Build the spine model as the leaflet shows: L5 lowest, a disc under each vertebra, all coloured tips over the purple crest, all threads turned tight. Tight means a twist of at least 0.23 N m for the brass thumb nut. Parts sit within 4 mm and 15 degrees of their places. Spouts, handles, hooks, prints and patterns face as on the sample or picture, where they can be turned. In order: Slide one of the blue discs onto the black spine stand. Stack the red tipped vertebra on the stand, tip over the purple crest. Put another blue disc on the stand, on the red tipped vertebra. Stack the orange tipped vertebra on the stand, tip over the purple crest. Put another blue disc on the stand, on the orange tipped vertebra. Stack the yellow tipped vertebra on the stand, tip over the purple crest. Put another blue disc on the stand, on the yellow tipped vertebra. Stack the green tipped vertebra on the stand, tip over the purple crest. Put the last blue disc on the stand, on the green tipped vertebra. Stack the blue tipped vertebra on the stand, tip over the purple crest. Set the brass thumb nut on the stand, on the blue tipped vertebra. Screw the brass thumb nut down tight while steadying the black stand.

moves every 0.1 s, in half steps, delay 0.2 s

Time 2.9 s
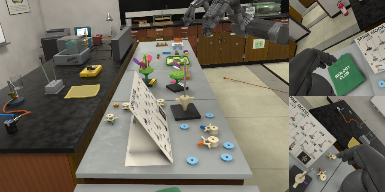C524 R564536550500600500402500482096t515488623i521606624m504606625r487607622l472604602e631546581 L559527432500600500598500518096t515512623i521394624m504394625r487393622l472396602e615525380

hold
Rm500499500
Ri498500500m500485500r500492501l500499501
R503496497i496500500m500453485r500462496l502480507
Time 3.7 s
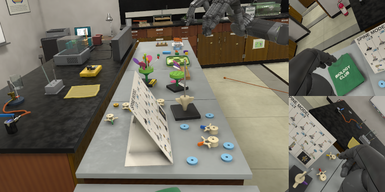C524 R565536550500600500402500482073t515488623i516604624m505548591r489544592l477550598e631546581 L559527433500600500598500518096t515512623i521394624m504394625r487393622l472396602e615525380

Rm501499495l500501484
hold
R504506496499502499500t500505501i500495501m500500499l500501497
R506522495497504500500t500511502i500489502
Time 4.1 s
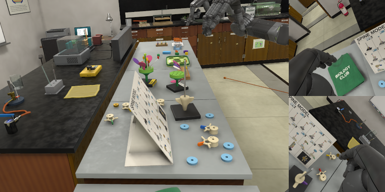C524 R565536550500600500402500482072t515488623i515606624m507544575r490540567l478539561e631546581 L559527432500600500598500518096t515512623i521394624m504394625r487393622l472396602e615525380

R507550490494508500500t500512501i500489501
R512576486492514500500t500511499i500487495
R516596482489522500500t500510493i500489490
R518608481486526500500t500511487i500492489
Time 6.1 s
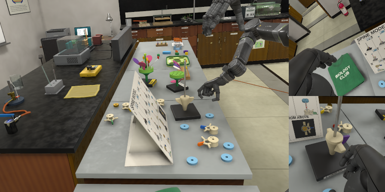C524 R575640531468587464426501567033t516514610i516580610m506544574r490540566l478539560e648558587 L559527433500600500598500518096t515512623i521394624m504394625r487393622l472396602e615525380

R510532485
hold
R501500499500500500500
hold
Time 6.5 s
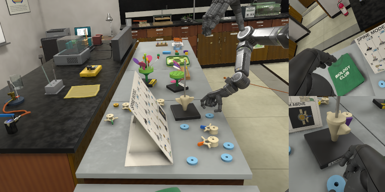C524 R577649528465587464429500570033t516514610i516580610m506544574r490540566l478539560e643565585 L559527432500600500598500518096t515512623i521394624m504394625r487393622l472396602e615525380

R501496499
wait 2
R501496499
R503494497
hold
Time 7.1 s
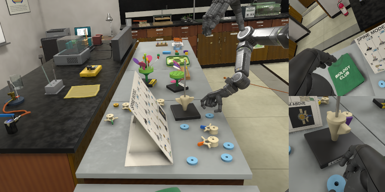C524 R577648528465587464429500570033t516514610i516580610m506544574r490540566l478539560e643565585 L559527433500600500598500518096t515512623i521394624m504394625r487393622l472396602e615525380

hold
hold
R501508499
R501520499
R501528499
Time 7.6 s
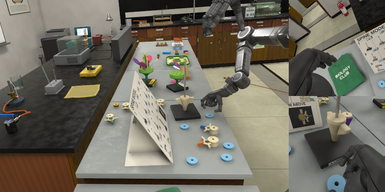C524 R577649528465587464429500570033t516514610i516580610m506544574r490540566l478539560e643565585 L559527433500600500598500518096t515512623i521394624m504394625r487393622l472396602e615525380

R501530499
R501528501
R503524500
R501514499
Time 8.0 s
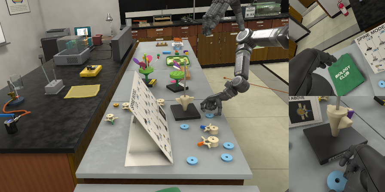C524 R577655528465587464429500570033t516514610i516580610m506544574r490540566l478539560e641568584 L559527433500600500598500518096t515512623i521394624m504394625r487393622l472396602e615525380

hold
R501498499
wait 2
R501500499
hold
R501500499
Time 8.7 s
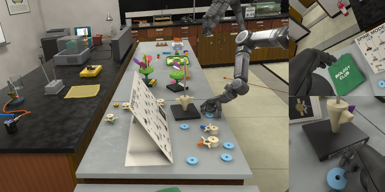C524 R577657528465587464429500570033t516514610i516580610m506544574r490540566l478539560e640569583 L559527433500600500598500518096t515512623i521394624m504394625r487393622l472396602e615525380

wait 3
Rt499499499
R501500499
hold
hold
R503502497t500500501
R503504497t500501501i499501501
hold
hold
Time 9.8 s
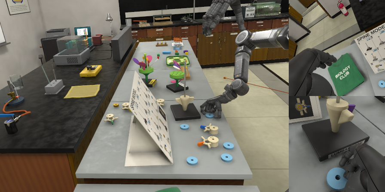C524 R577658529465586464429500570033t515513609i516580610m506544574r490540566l478539560e640570583 L559527433500600500598500518096t515512623i521394624m504394625r487393622l472396602e615525380

hold
R501506499t500503498i500497498
R501506499499502499500t501505498i501495498
R501506499
R501504499500500500500t500504499i500496500e493498498
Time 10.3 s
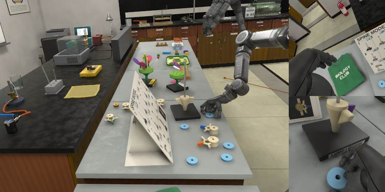C524 R577658529465586464429500570031t516515608i516578609m506544574r490540566l478539560e640570583 L559527433500600500598500518096t515512623i521394624m504394625r487393622l472396602e615525381

R503502497t500500499i501495500
Ri501495500
Ri500499500
R503498497t500504500i500498499r500501499l501500499
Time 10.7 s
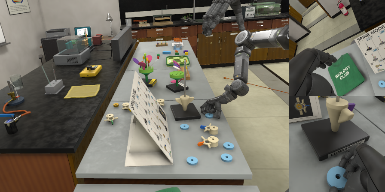C524 R577658529465586464429500570025t517518606i517573608m506544573r490540566l478539560e639569583 L559527432500600500598500518096t515512623i521394624m504394625r487393622l472396602e615525381

R503486497t500507499i500496498m500500497r500500497l501500497
R503466500t501508499i501494498
R500434506t500504499i500496499m500500497r500500497l500500497
R498408515t500502499i500498499m500500497r500500497
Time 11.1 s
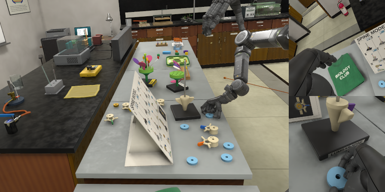C524 R577657529465587464429500570024t516519606i517572607m506544572r490540564l479540558e640568584 L559527433500600500598500518096t515512623i521394624m504394625r487393622l472396602e615525381

R496394528500502500500m500500497r500500497l500500498
R494392541m500500497r500500497l500501498
R494390549500504500500t500501500m500501498r500501498l500501498
R494390552
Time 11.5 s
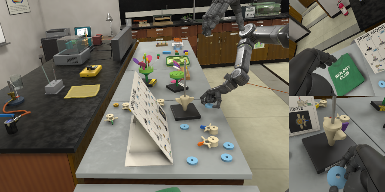C524 R576639533465587465430501571023t517520606i516573607m506544568r491540561l479540555e651556588 L559527433500600500598500518096t515512623i521394624m504394625r487393622l472396602e615525380

R491390552501504501500
R491392552501504501500r499501499
R493394551500504500500e568468500
R493392551500504500500
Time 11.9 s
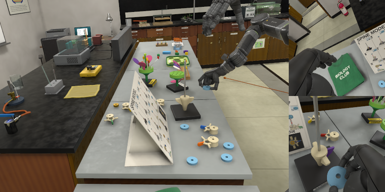C524 R575617544464587466431500573024t517520607i517573607m506545566r491541559l479541554e666545590 L559527433500600500598500518096t515512623i521394624m504394625r487393622l472396602e615525380

R493392551500504500500
R493394551500504500500
R493396548
R494406544500502500500
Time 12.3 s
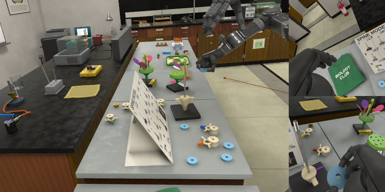C524 R573595555463587467434500575024t517520607i517573607m506545566r490541559l478541554e677540589 L559527433500600500598500518096t515512623i521394624m504394625r487393622l472396602e615525380

R496428534500502500500
R496450523
R498474510
hold
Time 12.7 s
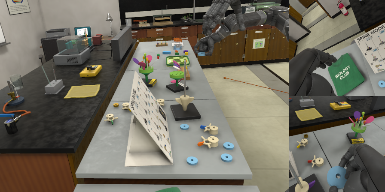C524 R572578563462587467435500576024t517520607i517573607m506545566r490541559l478541554e680539589 L559527433500600500598500518096t515512623i521394624m504394625r487393622l472396602e615525380

R500498497
hold
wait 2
R486500485
R471500472
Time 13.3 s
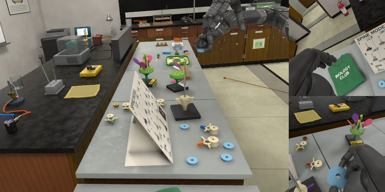C524 R571577564462587468435500576024t517520607i517573607m506545566r490541559l478541554e680539589 L559527433500600500598500518096t515512623i521394624m504394625r487393622l472396602e615525380

R458500460
R451502456
R447502451
R448502453
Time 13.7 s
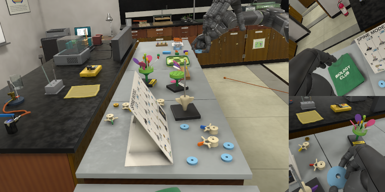C524 R565577559462587467435500576024t517520607i517573607m506545566r490541559l478541554e669543590 L559527433500600500598500518096t515512623i521394624m504394625r487393622l472396602e615525380

R456500459
R467500468
R482498478
hold
